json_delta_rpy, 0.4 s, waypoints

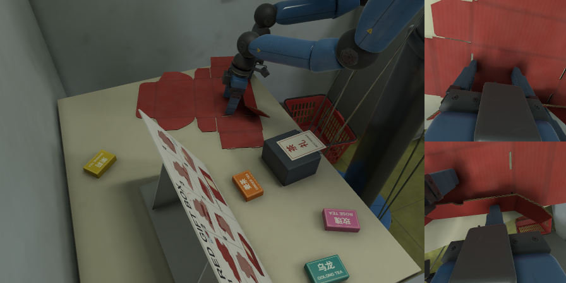R 377 -163 841, 19 3 -98, 16 -99 0, 0. L 444 -31 818, 24 2 -97, 9 -100 0, 80. Base. Camera 468 855 1537, 3 -70 -72, -100 -4 0

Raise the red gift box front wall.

{"right": {"position": {"x": -53.1, "y": -12.4, "z": 32.0}, "rotation": {"roll": 2.1, "pitch": -10.1, "yaw": 7.7}, "grip": 0.16}, "left": {"position": {"x": 0.1, "y": 0.1, "z": -3.2}, "rotation": {"roll": 0.0, "pitch": -0.1, "yaw": -0.1}}, "base": {"forward": -0.1, "left": -0.1, "turn_left": 0.0}}
